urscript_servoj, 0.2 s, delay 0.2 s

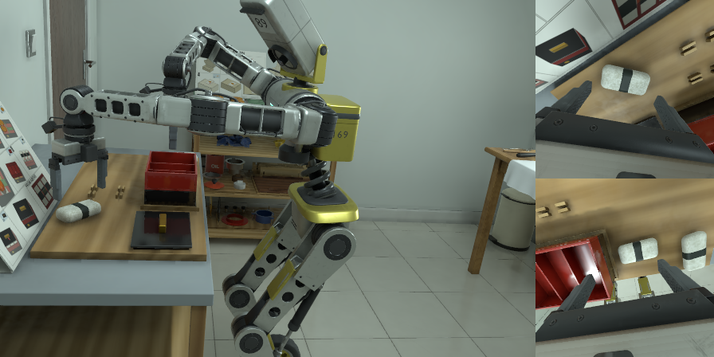R joints 120 26 -110 108 -65 77 75, 386 -68 141, 0 1 -100, -2 -100 -1, 110. L joints 97 23 -101 46 -80 89 -23, 604 225 92, 0 0 -100, -72 -69 0, 110. Torso joints 368. Base. Camera 439 1413 537, -22 -92 -32, -98 20 10
servoj([2.1002, 0.4560, -1.9206, 1.8813, -1.1381, 1.3412, 1.3107]) # right
rq_move(0) # right
servoj([1.6933, 0.3953, -1.7559, 0.8028, -1.3892, 1.5495, -0.4074]) # left
rq_move(1) # left
set_torso([0.368])
set_base([0.000, 0.000, 0.0000])

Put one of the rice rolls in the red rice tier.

servoj([2.1263, 0.5556, -1.9589, 1.9377, -1.1556, 1.3496, 1.2565]) # right
set_base([0.000, 0.000, -0.0002])
